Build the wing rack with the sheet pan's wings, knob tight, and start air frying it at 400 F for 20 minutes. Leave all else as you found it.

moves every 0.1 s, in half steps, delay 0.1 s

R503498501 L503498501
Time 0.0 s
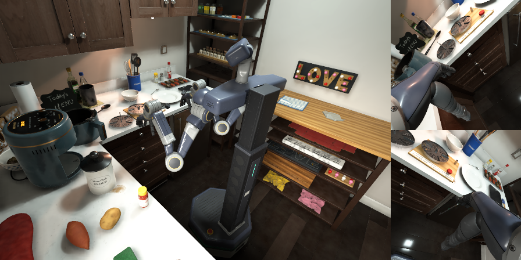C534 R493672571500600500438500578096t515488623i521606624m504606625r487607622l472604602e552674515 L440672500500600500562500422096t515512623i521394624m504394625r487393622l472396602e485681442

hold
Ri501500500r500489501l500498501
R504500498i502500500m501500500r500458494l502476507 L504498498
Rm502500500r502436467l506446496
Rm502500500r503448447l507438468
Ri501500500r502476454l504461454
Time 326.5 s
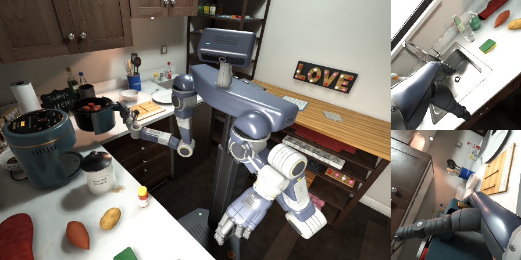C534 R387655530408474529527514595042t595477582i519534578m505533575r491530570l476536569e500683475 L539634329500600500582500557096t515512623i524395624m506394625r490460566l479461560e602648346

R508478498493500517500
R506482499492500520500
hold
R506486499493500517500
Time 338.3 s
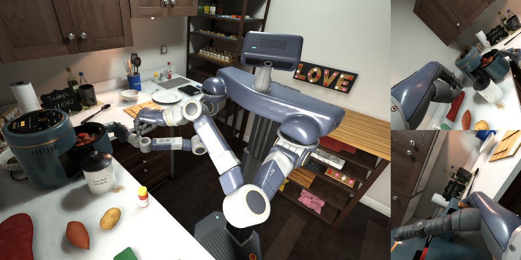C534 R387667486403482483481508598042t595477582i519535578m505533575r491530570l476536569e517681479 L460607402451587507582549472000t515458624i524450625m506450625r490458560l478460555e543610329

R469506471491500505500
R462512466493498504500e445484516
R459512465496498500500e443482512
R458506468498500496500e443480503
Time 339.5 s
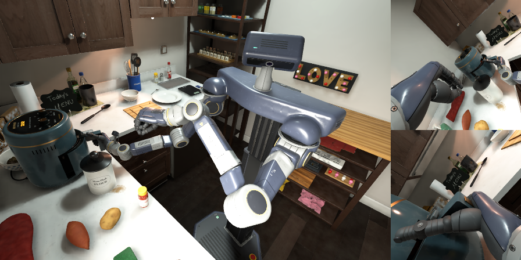C534 R363673469402497481481502598045t595475582i520537570m505534569r491532567l475539568e489669478 L460607401450587507582549472000t515458624i524450625m506450625r490458560l478460555e543610329

Rt501502501
Rt501503501l500502498
Rt501500499i500498505m500500508r500501509l502502506
Rt500497497i501499506m500502511r500502510l502504508
Rt499495496i501503510m500502511r499502510l501504508
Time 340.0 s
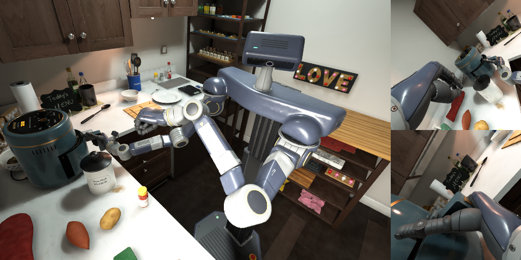C534 R363673469402497481481503598042t596478582i520535574m505534576r491532573l476541573e489669478 L461607402450587507582549472000t515458624i524450625m506450625r490458560l478460555e543610329

Rt498495496i501504510m500504511r498504510l500505508
Rt497496497i501504510m500505511r498504510l500506507
Rt499497498i501505510m500505511r499505510l501507507
Rt503501497i500506510m500506511r499506510l502508507
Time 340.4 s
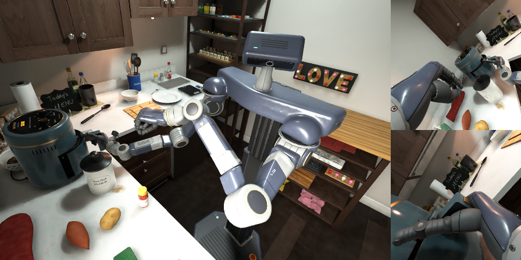C534 R363673469402496481481503598052t594473578i521540586m505540589r489537585l476547582e489669478 L460607401450587507582549472000t515458624i524450625m506450625r490458560l478460555e543610329

Rt504504499i500507509m500507510r500507510l501508506
Rt504505499i500508509m500508510r500508510l501507505
Rt503505500i500509509m499509510r500509509l501505504
Rt504505500i500509508m500510509r499510509l502504504
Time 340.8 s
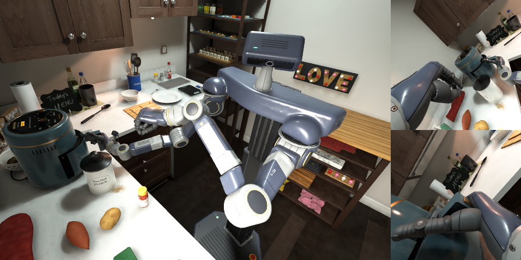C534 R363673469402496481481503598056t599478577i521550598m505549602r489546598l476556590e489669478 L460607402450587507582549472000t515458624i524450625m506450625r490458560l478460555e543610329

Rt504504499i500510508m500511509r499510508l501503504
Rt503502498i500509507m500512508r499511507l501503503
Rt500499499i500493501m500493501r500494501l500494502
Rt501499498i500494502m499506505r500506505l499498503
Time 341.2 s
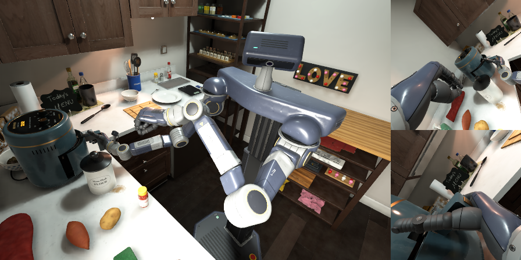C534 R363673469402496481481503598062t602482576i522558607m505560612r488557607l477558594e489669478 L460607401450587507582549472000t515458624i524450625m506450625r490458560l478460555e543610329

Rt504502494i499506505m499514506r500513506l501496502
Rt506503490i499509506m500513507r501513506l500511504
Rt506503486i499510505m500514505r501514505l501512504
Rt505503488i500505504m500515504r500514504
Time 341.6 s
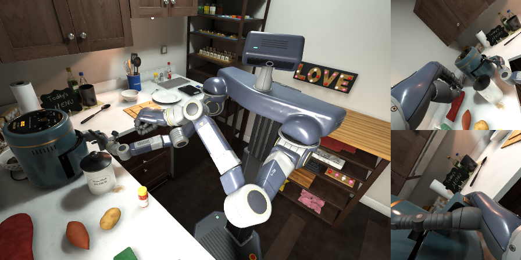C534 R363673469402496481481503598066t608485567i521562612m505570619r489568613l477563599e489669478 L460607402450587507582549472000t515458624i524450625m506450625r490458560l478460555e543610329

Rt502501493i500504504m500515504r500515503l500506503
Rt498496502i500503503m500516502r499513502l500504502
Rt493492509i500503503m500516501r500509502l500504502
Ri500504503m500514501r500506502l500504502
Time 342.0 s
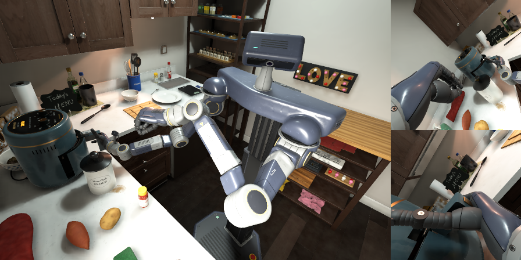C534 R363673469402496481481503598081t608483565i521567617m505591623r488585617l477570602e489669478 L460607402450587507582549472000t515458624i524450625m506450625r490458560l478460555e543610329

Rt493494509i500504503m500510501r500505502l500504502
Rt495498508i500504502m500506501r500505502l500504502
Rt495500509i500504502m500506501r500505502l500504502
Rt490499513i500498502m500505501r499505502l498496503
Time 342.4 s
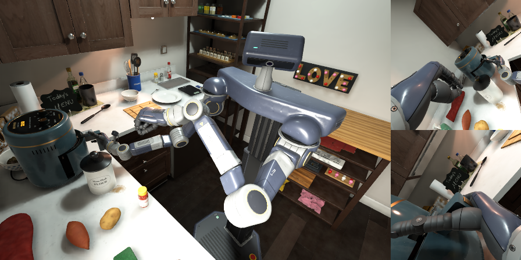C534 R363673469402496481481503598094t600478576i521572620m504602624r488592620l476575604e489669478 L460607402450587507582549472000t515458624i524450625m506450625r490458560l478460555e543610329

Rt489499513i500508502m500504501r500505501l500495502
Rt494500507i500504502r500506501l500506501
Rt503501497i500506502r500506501l501511500
Rt503498495i500503502r500505501
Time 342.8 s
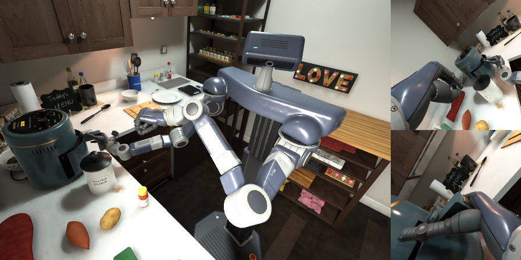C534 R363673469402496481481503598096t592478586i521577623m504606625r488599621l475578607e489669478 L460607402450587507582549472000t515458624i524450625m506450625r490458560l478460555e543610329

Rt502497495i500503502r500505500l500507500
Rt502497494i500504501r500506500l500505500
Rt502497494i500505501l500505500
Rt502499495i500505501l500504500
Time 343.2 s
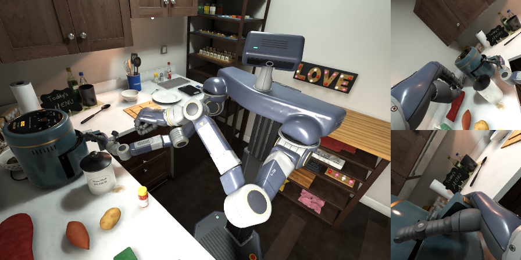C534 R363673469402496481481503598096t596475579i521582625m504606625r488606622l475586607e489669478 L460607402450587507582549472000t515458624i524450625m506450625r490458560l478460555e543610329

Rt503502497i500504501l500504500
Rt504505499i500504501l500504500
Rt505507501i500504501l500504500
Rt504507501i500504501l499504499
R504506498t502505501i500505500l499505499
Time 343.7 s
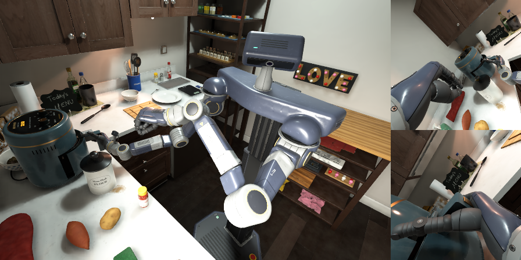C534 R363673469402496481481503598096t601481577i521589626m504606625r488607622l474592607e489669478 L460607402450587507582549472000t515458624i524450625m506450625r490458560l478460555e543610329

R506506499499496498500t495500505i500506500l499505499
R509506500501492497500t496499504i500506500
R515508503503488496500t499499501i500505500l499505498
R521508505504484498500t503500497i500506499l499506497
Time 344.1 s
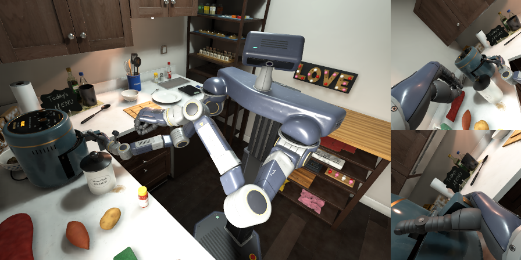C534 R363673468403497477477503597096t598482581i521596627m504606625r488607622l473598605e492671480 L460607401450587507582549472000t515458624i524450625m506450625r490458560l478460555e543610329

R523506506515482490500t503501497i500507498l499506497
R521504505514482488500t500498499i500508498
R513500502t501498497
R506498499500496500500t501498496
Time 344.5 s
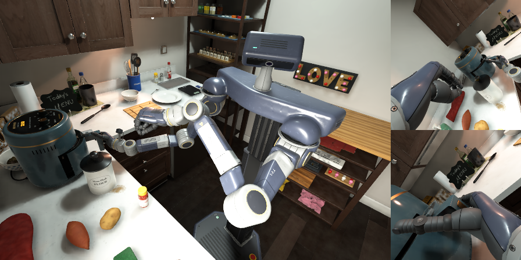C534 R367675469407505465465498594096t601481578i521604625m504606625r488607622l472604602e498674483 L460607402450587507582549472000t515458624i524450625m506450625r490458560l478460555e543610329

Rt502500496
hold
R503498501t501500499
hold
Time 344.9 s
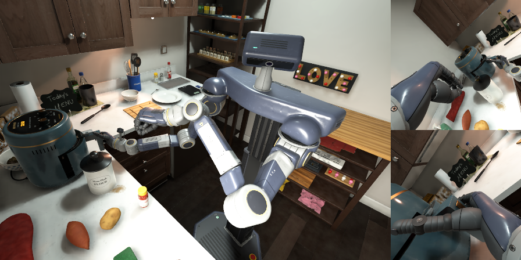C534 R367675469407505464464498593096t603481574i521606624m504606625r488607622l472604602e499674483 L460607401450587507582549472000t515458624i524450625m506450625r490458560l478460555e543610329

R504496498
R504496495
R508498494 B501499498
R509498491500498500500 B502498497
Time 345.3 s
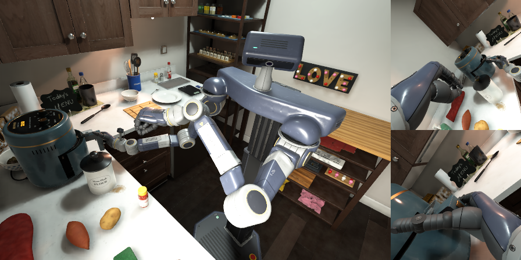C534 R368675468407505464464498593096t603482575i521606624m504606625r488607622l472604602e499674483 L460607402450587507582549472000t515458624i524450625m506450625r490458560l478460555e543610329

R507498487 B503497496
R509498486500498500500 B503496496
R511498483500498500500 B504496495
R514498479500498500500 B504495494
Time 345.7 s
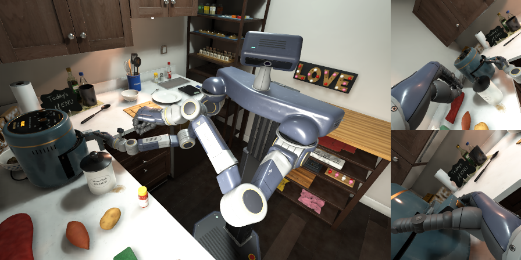C534 R368675469407505464464498593096t603482574i521606624m504606625r488607622l472604602e498675484 L458607403451587507582549471000t515458624i524450625m506450625r490458560l478460555e539610330

R515496476500496500500 B505495493
R515496474 B506494492
R517498473501496502500 B506494491
R517498468501496502500 B506493490
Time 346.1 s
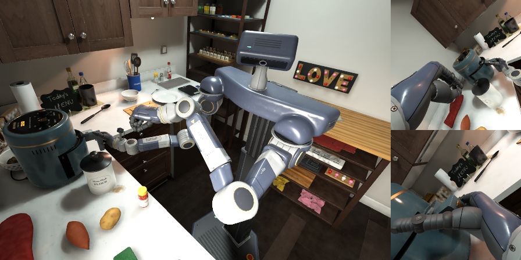C534 R368675468407505464464498593096t603482574i521606624m504606625r488607622l472604602e498676485 L454607407451587509581549469000t515458624i524450625m506450625r490458560l478460555e533610332

R519498467500496500500 B507492490
R521498464500494500500 B508492489
R521498464500494500500 B508492488
R522498461500496500500e508504498 B508491488
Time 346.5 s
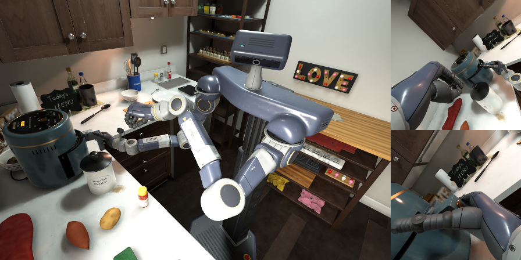C534 R368675468407506464463498593096t603482574i521606624m504606625r488607622l472604602e498678486 L448607412451587510580549466000t515458624i524450625m506450625r490458560l478460555e524610334

R525496457498496501500 B509490488
R525498457500494500500 B509490487
R524498456500492500500 B509490486
R527498452500494500500 B510489485
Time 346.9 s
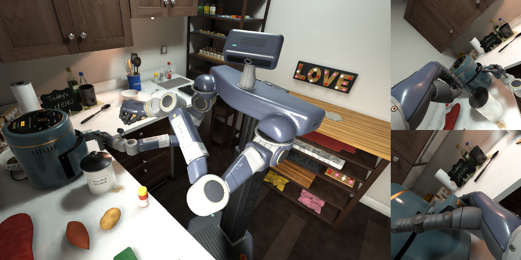C534 R368675468407506464464498593096t603482574i521606624m504606625r488607622l472604602e497679489 L441607418451587512579549463000t515458624i524450625m506450625r490458560l478460555e514610337

R528498451501494502500 B510489485
R526498450501494502500 B510489485
R528500451500494500500 B511488484
R529498448500492500500 B511488484
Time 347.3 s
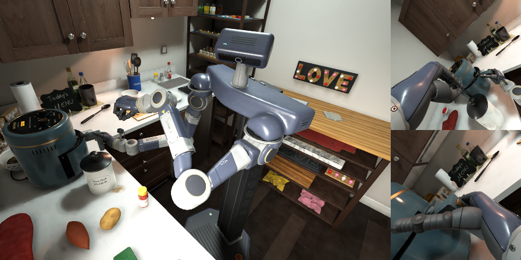C534 R368675468407505464464498593096t603482574i521606624m504606625r488607622l472604602e495680491 L434607426452587514577549459000t515458624i524450625m506450625r490458560l478460555e503610342

R527498449500492500500 B511488484
R528496447498494501500e505500497 B511488484
R530498446498494501500e504500498 B511488483
R531500447500492500500e507502496 B511488483
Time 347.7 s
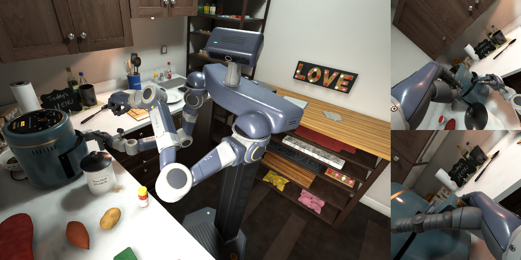C534 R368675468407505464464498593096t603482574i521606624m504606625r488607622l472604602e493680495 L426607434453587517575549455000t515458624i524450625m506450625r490458560l478460555e491610347

R531498447500492500500 B512487483
R531498447500494500500 B512487483
R528498447500494500500 B511488483
R528498447501492502500 B511488484
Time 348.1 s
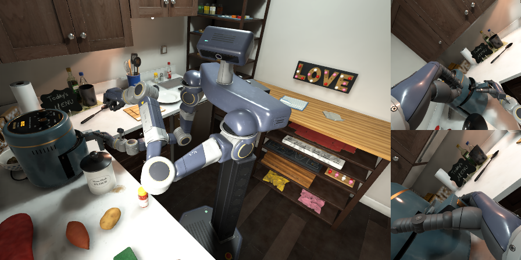C534 R368675468407506464464498593096t603482574i521606624m504606625r488607622l472604602e491681500 L419607444454587519572549451000t515458624i524450625m506450625r490458560l478460555e478610353

R531498447501492502500 B511488484
R531498447500492500500 B511488484
R527498449500494500500 B511488484
R526498450500494500500 B511488484
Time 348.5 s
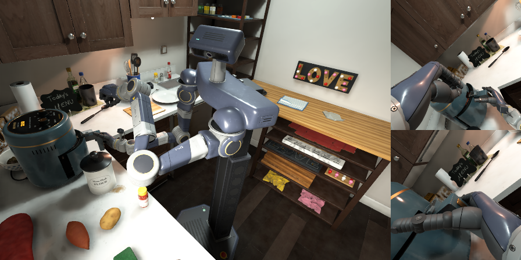C534 R368675467407505463463498593096t603482574i521606624m504606625r488607622l472604602e488682504 L412607453455587522570549448000t515458624i524450625m506450625r490458560l478460555e467610360

R527498452500494500500 B510488485
R528498454500494500500 B510489485
R528498454500494500500 B510490485
R526498455500494500500 B510490486
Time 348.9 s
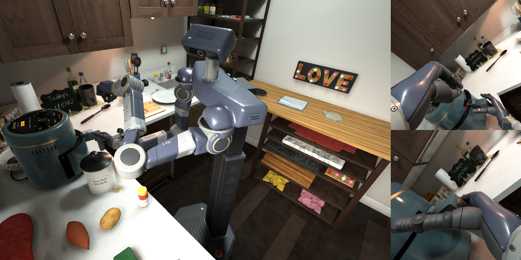C534 R368675468407505464464498593096t603482574i521606624m504606625r488607622l472604602e485682508 L406607463456587524567549445000t515458624i524450625m506450625r490458560l478460555e457610367

R524500456500494500500e490498503 B509490487
R523500458500494500500 B509490487
R521498464501494502500 B508491488
R521498464501494502500 B508491489
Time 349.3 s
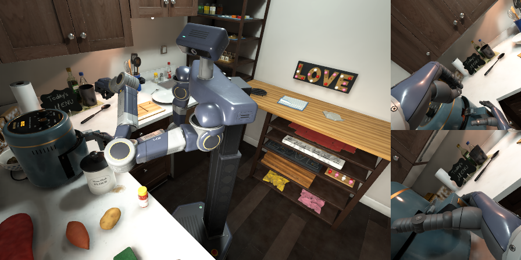C534 R368675467407506463463498593096t603482574i521606624m504606625r488607622l472604602e481681513 L401607471457587526565549442000t515458624i524450625m506450625r490458560l478460555e448610373

R521498464500496500500 B507492489
R518498466498496501500 B507493489
R516498471500496500500 B507493490
R517498473500496500500 B506493492
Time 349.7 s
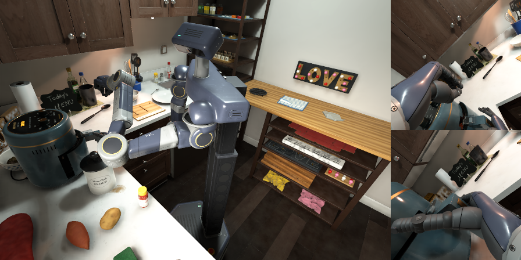C534 R368675468407505463463498593096t603482574i521606624m504606625r488607622l472604602e477681516 L398607477458587527563549440000t515458624i524450625m506450625r490458560l478460555e441610378

R514498475500496500500 B505494493
R513498477 B505495493
R514498479500498500500 B505496493
R511500483500498500500 B504496494
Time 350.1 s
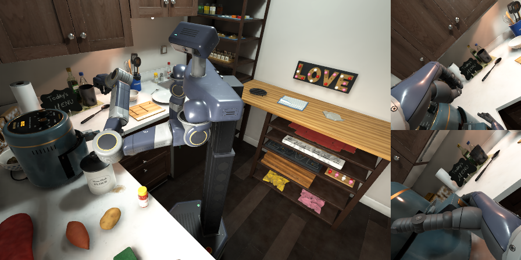C534 R368674468407505464463498593096t603482574i521606624m504606625r488607622l472604602e474681518 L395607482459587528561549438000t515458624i524450625m506450625r490458560l478460555e437610381

R509500486500498500500 B503496496
R508498489 B502497497
R508498494500498500500 B501498497
R506498494
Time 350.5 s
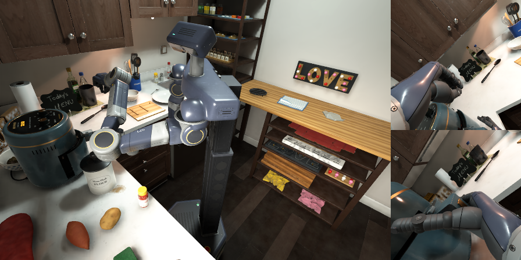C534 R368675468407505464463498593096t603482574i521606624m504606625r488607622l472604602e473681519 L394607485459587529561549438000t515458624i524450625m506450625r490458560l478460555e435610383

hold
hold
R502500499
hold
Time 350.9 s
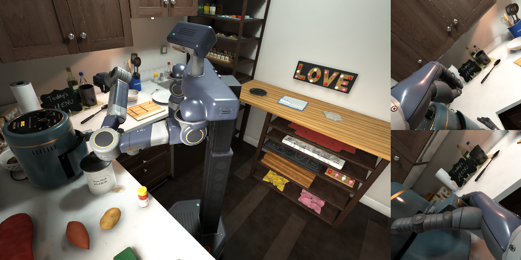C534 R368674467407506463463498593096t603482574i521606624m504606625r488607622l472604602e473681520 L394606485459587529560549437000t515458624i524450625m506450625r490458560l478460555e435610383

hold
L490500490499494498500
L474500477500488496500
L454500461501478493500
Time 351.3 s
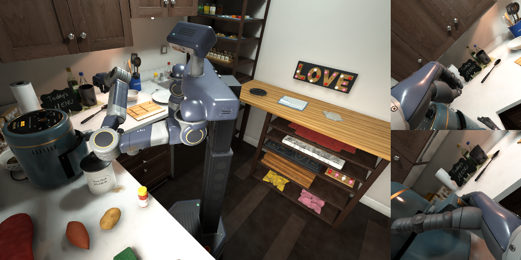C534 R368675467407506463463498593096t603482574i521606624m504606625r488607622l472604602e473681519 L392607484459587527563548439000t515458624i524450625m506450625r490458560l478460555e435610383

L439502449501466488500
L433500447501458486500e495480507
L434500449501454486500e494474514
L437500450501452486500e492476520
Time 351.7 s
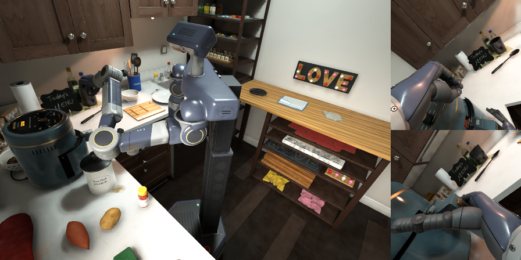C534 R368675467407506463463498593096t603482574i521606624m504606625r488607622l472604602e473681519 L378607472462591517581542459000t515458624i524450625m506450625r490458560l478460555e434606384

Re497502499 L440502450506450486500e493476524
L441502452507452487500e492480527
L440500450507452487500e492482532
L439498449510452488500e494480531
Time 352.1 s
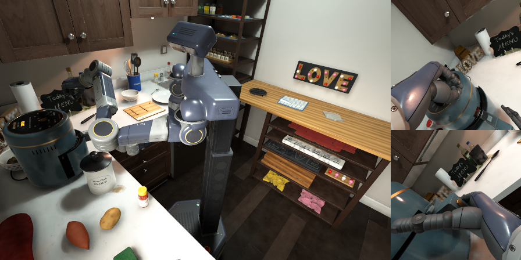C534 R368674467407506463463498593096t603482574i521606624m504606625r488607622l472604602e473681519 L364608461468594508594533494000t515458624i524450625m506450625r490458560l478460555e433601390

L435502446510452490500e495484532
L434502444511456492500
L438508447510464493500
L456512460505476497500
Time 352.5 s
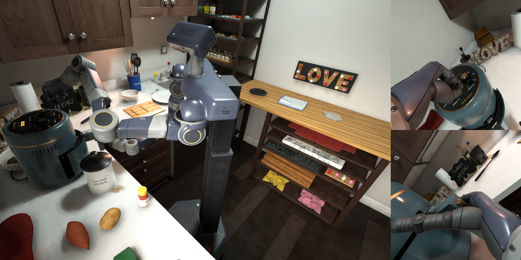C534 R368675467407506463463498593096t603482574i521606624m504606625r488607622l472604602e473681519 L349609449474596506593523530000t515458624i524450625m506450625r490458560l478460555e431598398

L476514476502486499500
L490510490502494499500
L499500498501498502500
hold
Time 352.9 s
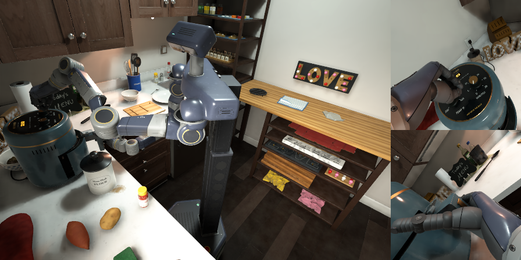C534 R368675467407506463463498593096t603482574i521606624m504606625r488607622l472604602e473681519 L343612445475597506590521539000t515458624i524450625m506450625r490458560l478460555e431599400

L504498500
L502502499
L500514500
L501528502
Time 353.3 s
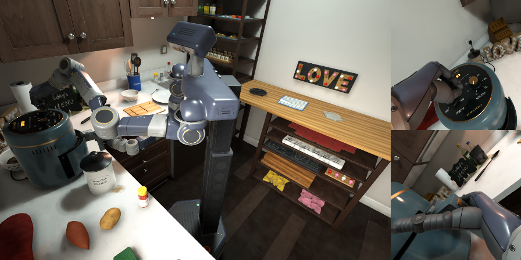C534 R368675467407506463463498593096t603482574i521606624m504606625r488607622l472604602e473681519 L343612445474597506590521539000t515458624i524450625m506450625r490458560l478460555e431600399

L499540503
L498546501
L500538500e498516496
L503526501
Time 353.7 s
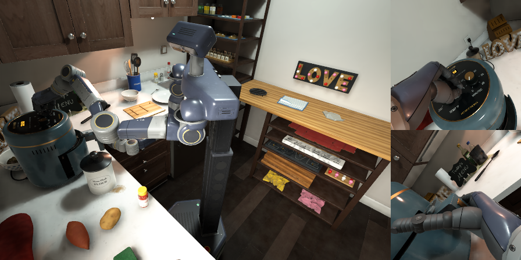C534 R368675467407506463463498593096t603482574i521606624m504606625r488607622l472604602e473681519 L342621445475597506590521539000t515458624i524450625m506450625r490458560l478460555e431604398

L504518500
L504522500t501491497i498505498m500504498r500500501
L502528499t503478490i496512495m499511494
L502534499t505466480i494519490m498518489r500500499l501500499
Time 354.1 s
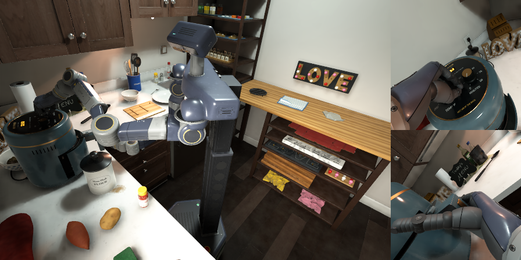C534 R368674467407505463463498593096t603482574i521606624m504606625r488607622l472604602e473681519 L342623445473596505589523539000t515457623i524450625m506449624r490458560l478460555e431606397

L502536499t505466480r500499497l501499498
hold
Lm498517492r500499497l500499498
Lt505470481l500499498
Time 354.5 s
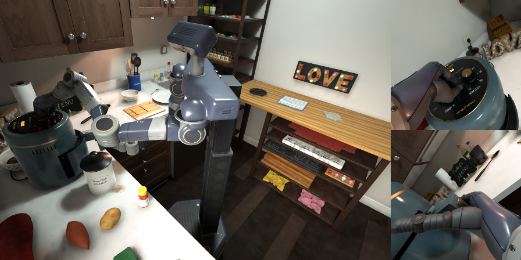C534 R368675467407505463463498593096t603482574i521606624m504606625r488607622l472604602e473681519 L342623445472596505589524538000t515453622i524451625m506451622r490457557l479459552e431606397

R499498498 Lr500499498
R490498494498498501500
R479498491 Lm498517492
R471496488497498504500 L504532500
R469498485496496505500
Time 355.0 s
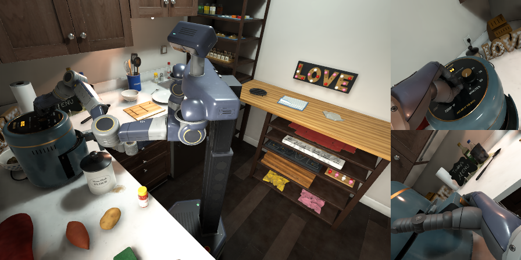C534 R365674466408504462462499593096t603482574i521606624m504606625r488607622l472604602e468680519 L342623445472596505589524538000t515452622i524451625m506451622r490457556l478458551e431606397

R469498485497496504500
R467498481496496502500
R470498482 Lt504473484i495516492m498516493r500499499l500500499
R473498483500498500500t500498498 Lt502480489i496512495m498512496r500499498l500499498
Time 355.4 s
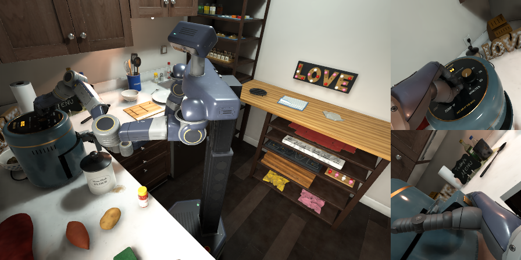C534 R359674463408500460460500592096t603482574i521606624m504606625r488607622l472604602e461678518 L342623445472596505589524538000t515452622i524451625m506450622r490457556l478458551e431606397

R479500482t500498497 Lt501488494i498508497m498507499
R478500480500498500500t501498496 Lt500497497i500505498m497503501r499499498l500499498
R475500482t500498497 Lt500484491i496511495m496509497r499500500l500501500
R470500486t498498501 Lt504472482i494516491m499517491r500501501l500501501
